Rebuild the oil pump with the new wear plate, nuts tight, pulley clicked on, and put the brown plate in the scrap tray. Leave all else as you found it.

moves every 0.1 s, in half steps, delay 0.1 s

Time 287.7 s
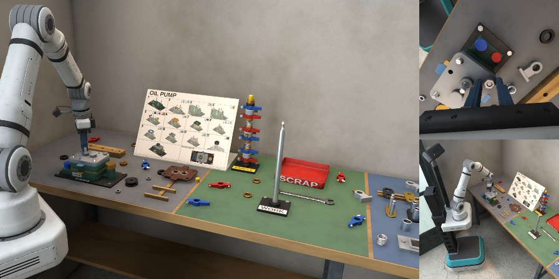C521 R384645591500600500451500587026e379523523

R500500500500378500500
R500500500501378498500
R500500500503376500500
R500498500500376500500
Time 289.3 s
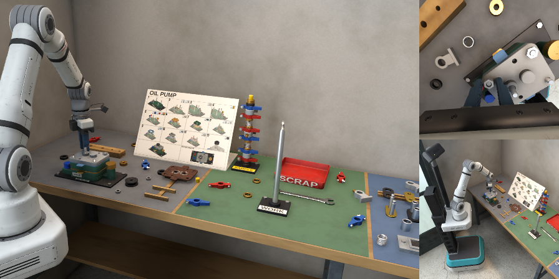C521 R384646591500600500560500420026e379523523

hold
R500498500500500500474
hold
hold
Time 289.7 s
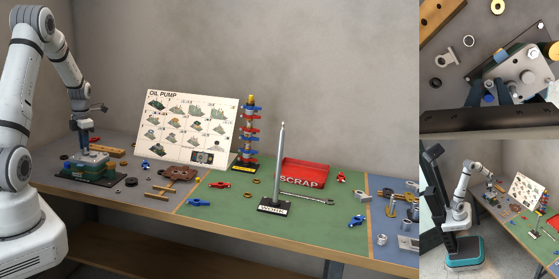C521 R384646591500600500561500421026e379523523

hold
hold
hold
R500500500500528500500
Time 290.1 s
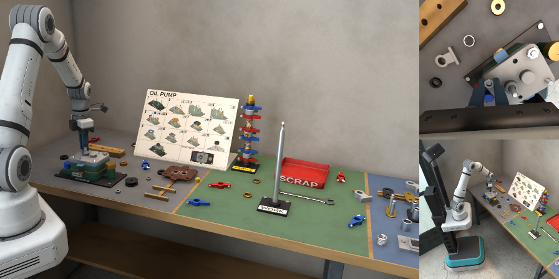C521 R384645591500600500561500421016e379523523

R500500500500574500500
R500500500500608500500
R500500500500620500500
R501500498500622500500
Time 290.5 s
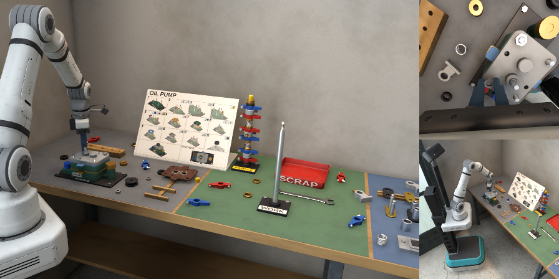C521 R384645591500600500522500402016e379523523

R501500498499622502500
R501500498499622502500
R501500498499622502500
R501500498499622502500
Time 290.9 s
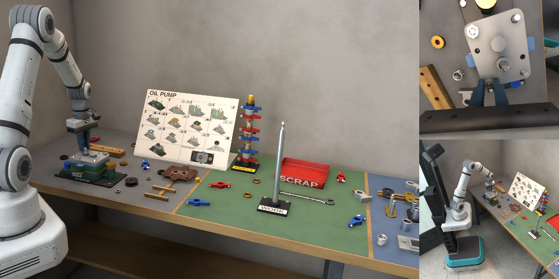C521 R384645591500600500439500420016e379523522

R501500498499624502500
R500500497497624500500
R500500497499622502500
R500500497499622502500
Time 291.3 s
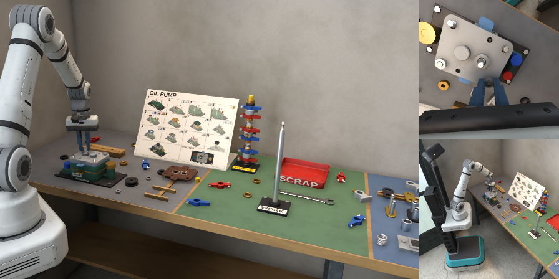C521 R384646591500600501400500496016e379523523

R500500497499622502500
R500500497499624502500
R498500499499624502500
R498500499499622502500
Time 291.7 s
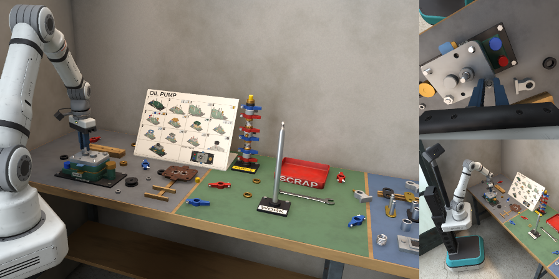C521 R384646591501600501432500574016e379523522

R498500499499622502500
R498500499500622503500
R498500499500622503500
R498500499500622503500
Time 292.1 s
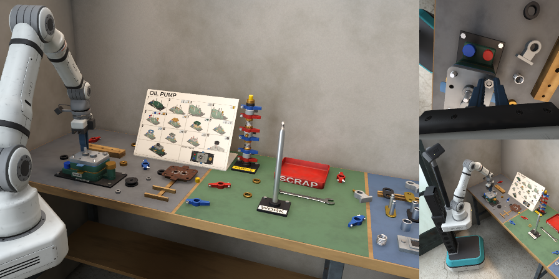C521 R384646591501600500513500599016e379523523

R498500499499624502500
R498500499499624502500
R498500499499622502500
R499500502499596502500
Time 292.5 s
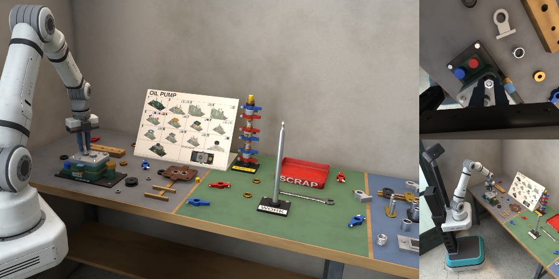C521 R384646591500600500584500554016e379523523

R500500500499550502500
hold
hold
R500500500502500501510
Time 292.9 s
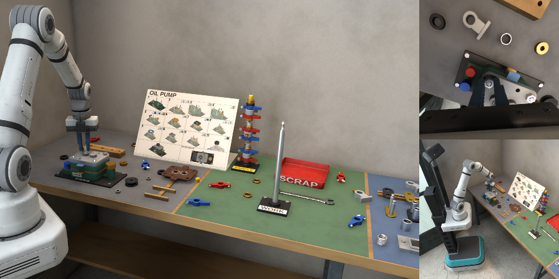C521 R384646591500600500599500513016e379523523

hold
hold
hold
R500500500500492500500
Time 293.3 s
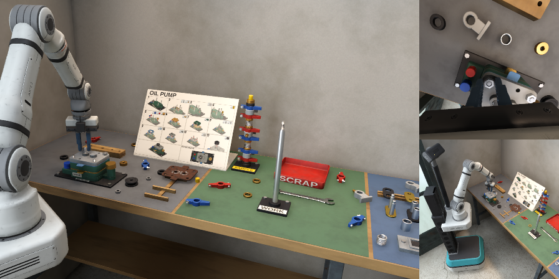C521 R384646591500600500599500513026e379523523

R500500500500452500500
R500500500500408500500
R500500500500384500500
R500500500501378498500
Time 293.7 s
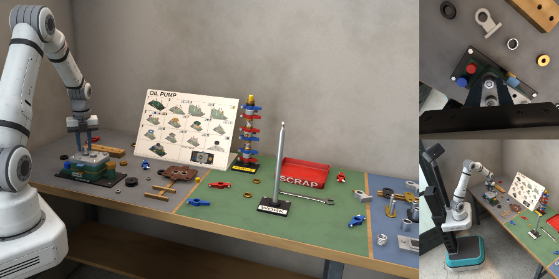C521 R384646591500600500590500544026e379523523

R500500500501376498500
R498498499500376500500
R500498500500378500500
R500500500500378500500
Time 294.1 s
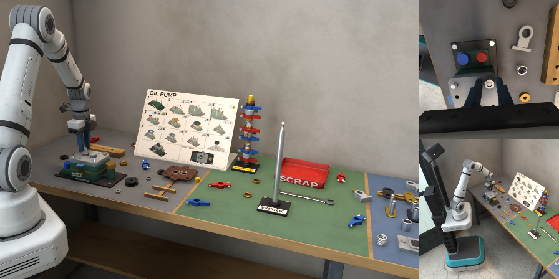C521 R384646591500600500524500597026e379523523

R500500500500378500500
R500500500500378500500
R500500500500378500500
R500500500503378500500
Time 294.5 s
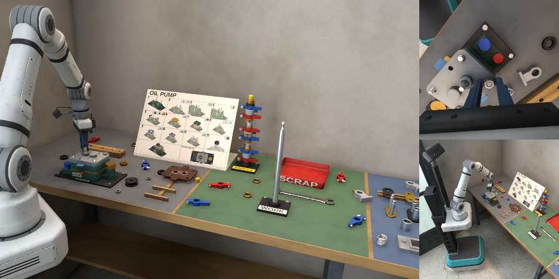C521 R384646591500600500441500581026e379523523

R500500500503376500500
R500498500500376500500
R500498500498378499500
R500500500500378500500
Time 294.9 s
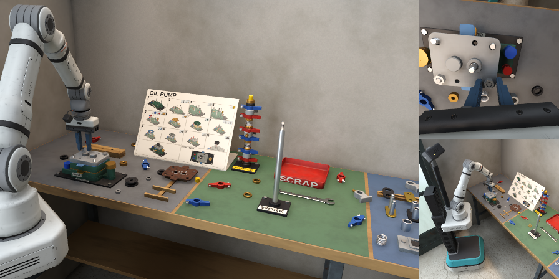C521 R384646591500600500400500507026e379523523

R498500499503378500500
R501500498503378500500
R500500500501378498500
R500500500500378500500
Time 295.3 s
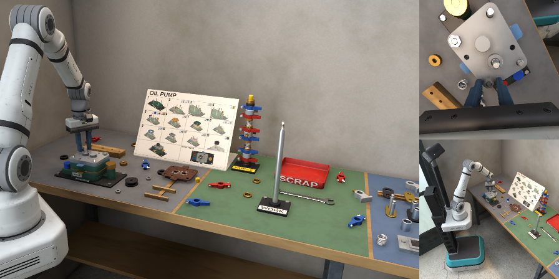C521 R384646591500600501430500428026e379523523

R500500500500376500500
R500500500501376498500
R500500500501378498500
R500498500500386500500
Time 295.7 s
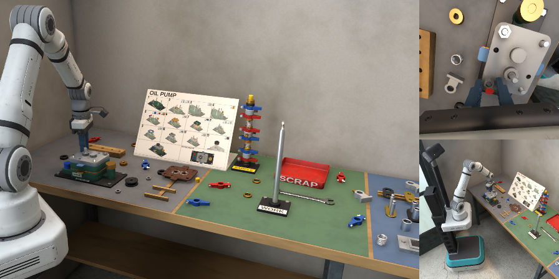C521 R384646591500600500511500401026e379523523

R500498500500426500500
hold
hold
R500500500500500500500
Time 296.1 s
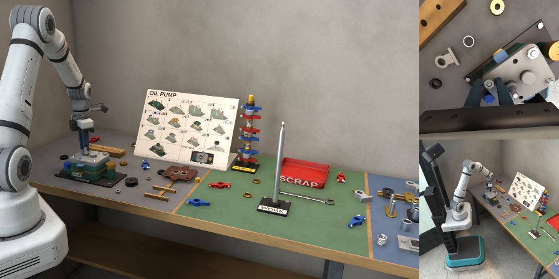C521 R384646591500600500561500420026e379523523

hold
hold
R500500500500500500474
hold
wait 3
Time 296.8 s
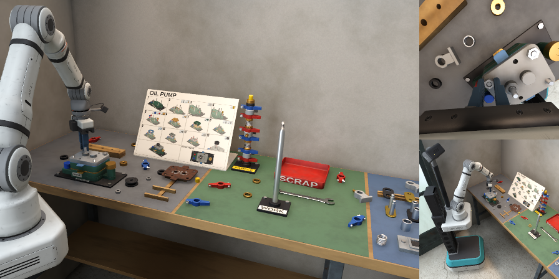C521 R384646591500600500561500421017e379523523

hold
R500500500500508500500
R500500500500548500500
R500500500500592500500
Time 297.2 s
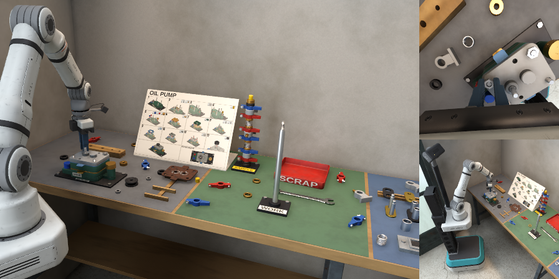C521 R384646591500600500557500418016e379523523

R500500500500618500500
R500500500500622500500
R500500500500622500500
R500500500499622502500
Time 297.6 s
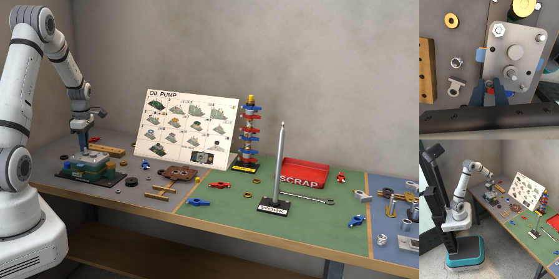C521 R384646591500600500479500402016e379523523

R500500500499624502500
R500500500499624502500
R500500500499622502500
R498500499499622502500
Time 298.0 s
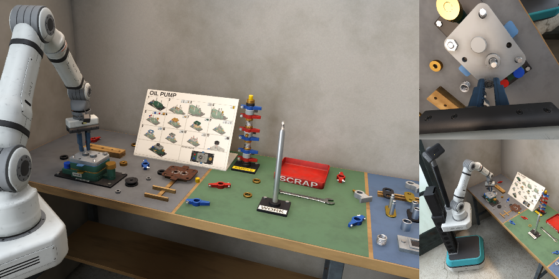C521 R384646591500600500411500454016e379523523

R498500499499622502500
R498500499499622502500
R498500499499622502500
R498500499499624502500
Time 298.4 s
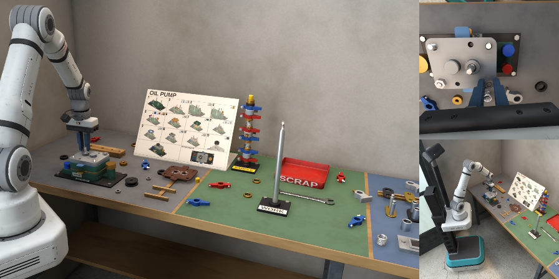C521 R384646591501600500407500538016e379523523

R498500499499624502500
R498500499499622502500
R498500499500622503500
R498500499500622503500
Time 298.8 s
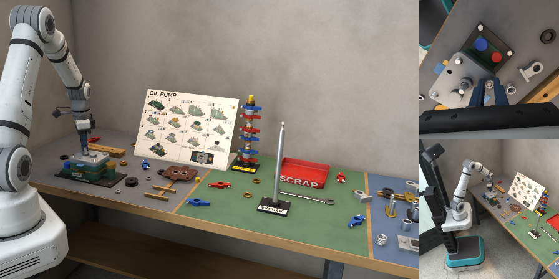C521 R384646591501600500469500595016e378523523

R498500499499622502500
R498500499499624502500
R498500499499624502500
R498500499499622502500
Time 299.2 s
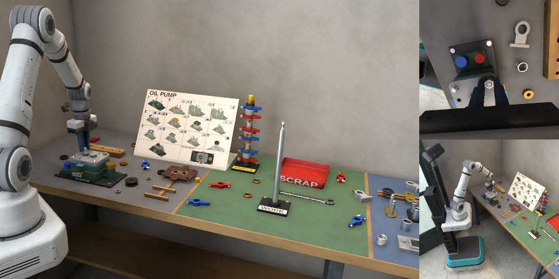C521 R384646591500600500554500584016e379523523

R498500499499622502500
R500500500499616502500
R500500500500574500500
R500500500500530500500
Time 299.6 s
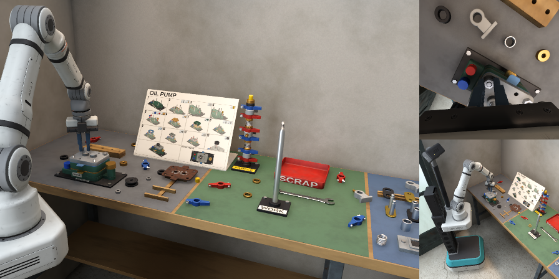C521 R384646591500600500598500518016e379523523

hold
hold
R500500500500500500510
hold
hold
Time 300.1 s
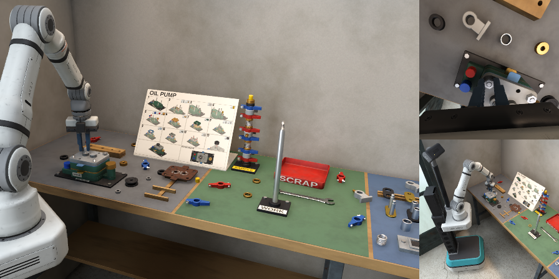C521 R384646591500600500599500513016e379523523

hold
R500498500500492500500
R498498499500450500500
R500500500502406501500
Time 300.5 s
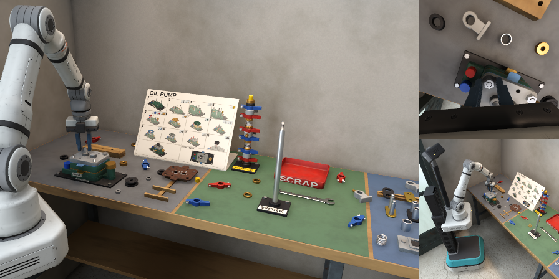C521 R384646591500600500599500514026e379523523

R500500500502384501500
R501500498500378500500
R500498500501378498500
R500500500501378498500
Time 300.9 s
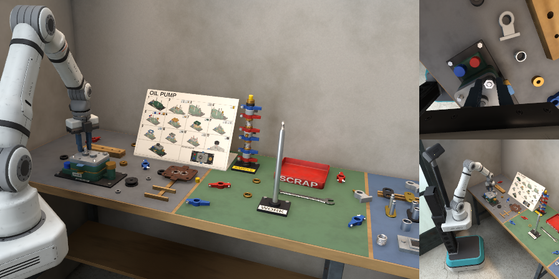C521 R384646591500600500563500578026e379523523

R500500500500378500500
R500500500500376500500
R500500500500376500500
R500500500500378500500
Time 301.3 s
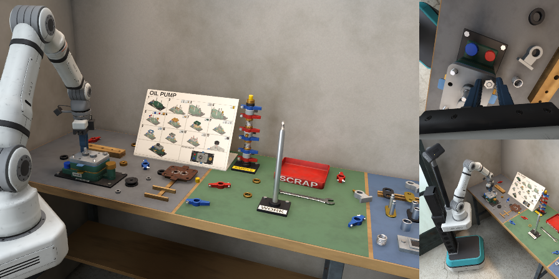C521 R384646591500600500481500598026e379523523

R500500500500378500500
R500500500500378500500
R501498498503378500500
R500498500503378500500
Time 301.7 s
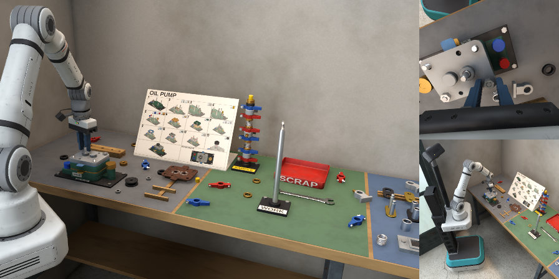C521 R384646591500600500413500549026e379523523

R500500500500378500500
R500500500500376500500
R500500500501376498500
R500498500501378498500
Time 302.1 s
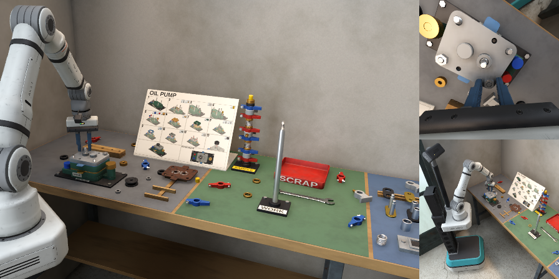C521 R384646591499600500407499464026e379523523

R498500499501378498500
R500500500500378500500
R501500498500378500500
R500500500500378500500
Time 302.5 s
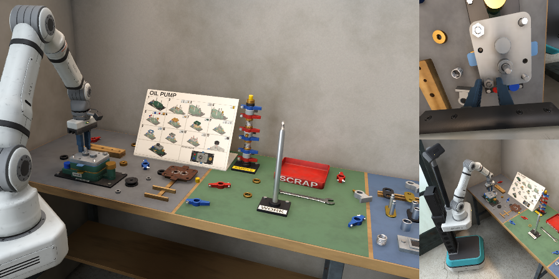C521 R384646591500600500467500405026e379523523

R500500500501378498500
R500500500503384500500
R498498499500426500500
R500500500500470500500
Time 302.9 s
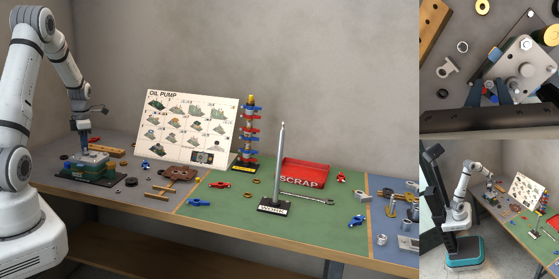C521 R384646591500600500550500413026e379523523

hold
hold
R500498500500502500474
hold
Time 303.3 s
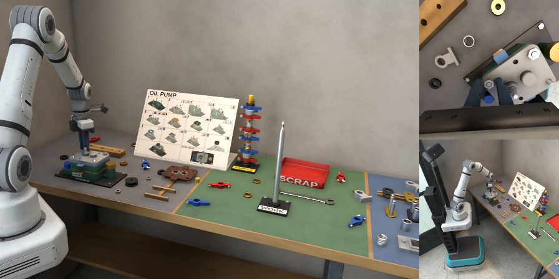C521 R384646591500600500561500421026e379523523

hold
hold
R498500499500508500500
R498500499500548500500
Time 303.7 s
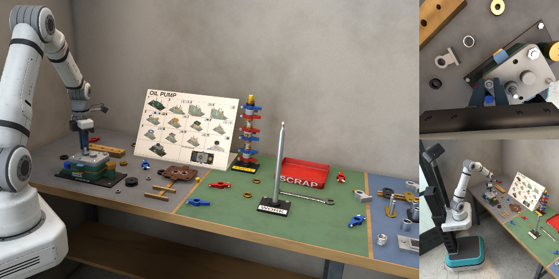C521 R384646591500600500560500420016e379523523

R498500499499594502500
R498500499499618502500
R498500499499624502500
R498500499499624502500
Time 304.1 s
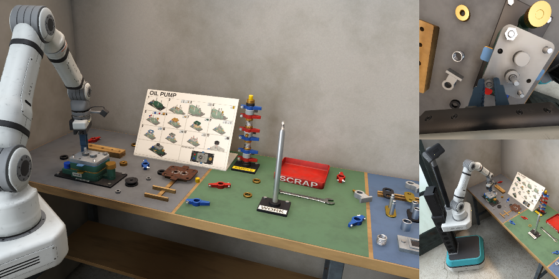C521 R384646591500600500500500400016e379523523

R498500499499624502500
R498500499499624502500
R500500500499626502500
R500500500499626502500
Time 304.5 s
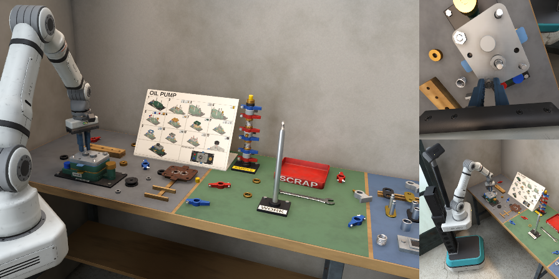C521 R384646591501600500422501437016e379523523

R500500500499624502500
R500500500499624502500
R500500500499624502500
R500500500500624503500
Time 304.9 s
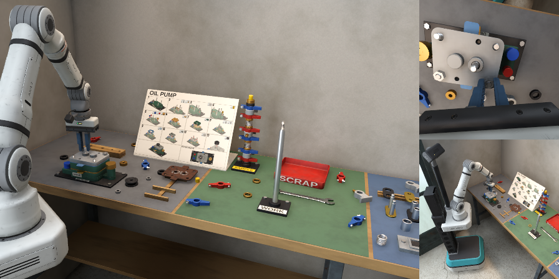C521 R384646591501600500402501520016e379523523

R500500500500624503500
R500500500499624502500
R500500500499624502500
R500500500499626502500
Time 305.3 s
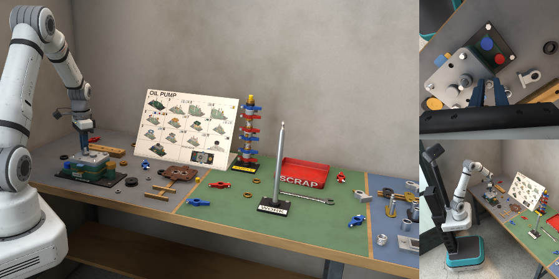C521 R384646591500600500454500589016e379523523

R500500500500626500500
R500500500500624500500
R500500500500616500500
R500500500500576500500
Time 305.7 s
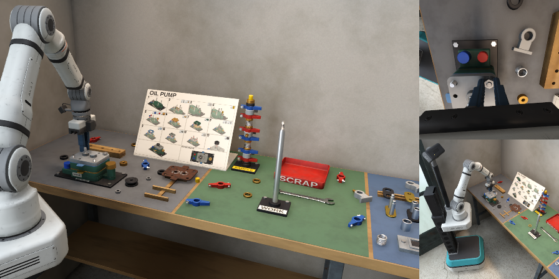C521 R384646591500600500538500592016e379523523

R500500500500534500500
hold
hold
R500500500500502500511
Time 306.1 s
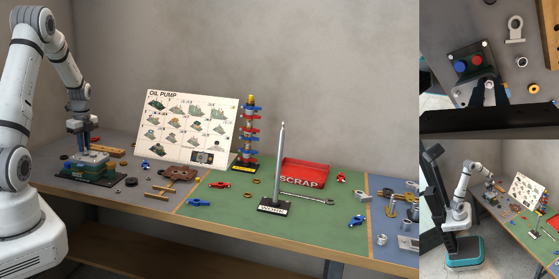C521 R384646591500600500558500581017e379523523

hold
hold
hold
R498496499
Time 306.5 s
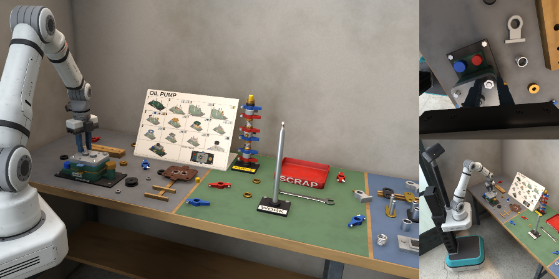C521 R384646591500600500559500581028e379523523

R498480499
R501464498
R506456499500496500500
R513460499500490500500
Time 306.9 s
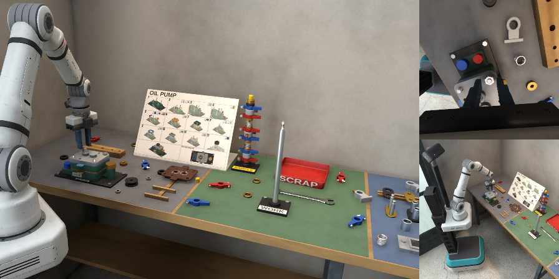C521 R384642591500600500559500581028e379522521

R529478501500476500500
R549498503500460500500
R573510504500440500500
R590514504500426500500
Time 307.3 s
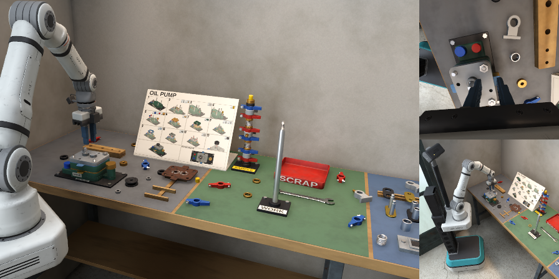C521 R391638591500600500540500592028e381520519

R600518499500416500500
R604522497501410498500
R603524489501408498500
R601528478501408498500
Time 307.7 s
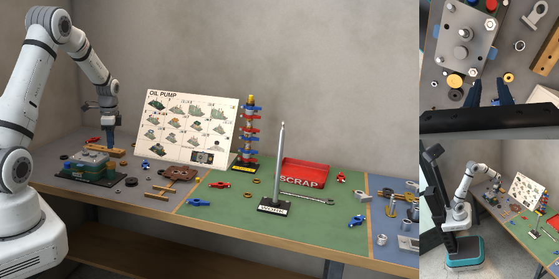C521 R412642591500600500481500598028e390523521

R596532467501410498500
R592536459500412500500
R588538454500414500500
R583538451501418498500
